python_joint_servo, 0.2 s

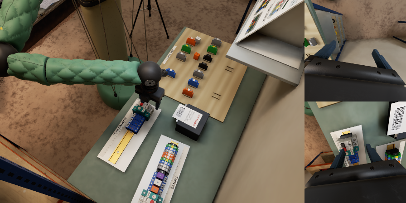R joints 62 56 -76 108 -108 85 -59, 716 -313 119, 0 0 -100, 94 33 0, 64. L joints 6 106 -25 128 91 -65 34, 499 548 252, 0 0 -100, 0 100 0, 110. Torso joints 866. Base. Camera 1075 -625 953, -37 34 -86, 67 74 0
right.servo_j([1.074, 0.986, -1.332, 1.884, -1.892, 1.479, -1.030])
right.gripper.move(0.064)
left.servo_j([0.099, 1.845, -0.433, 2.233, 1.593, -1.142, 0.588])
left.gripper.move(0.110)
torso.move(0.866)
base.move(0.000, 0.000, 0.000)

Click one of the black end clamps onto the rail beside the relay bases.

right.servo_j([1.084, 0.912, -1.354, 1.899, -1.912, 1.497, -0.944])
left.servo_j([0.101, 1.848, -0.437, 2.236, 1.593, -1.138, 0.590])
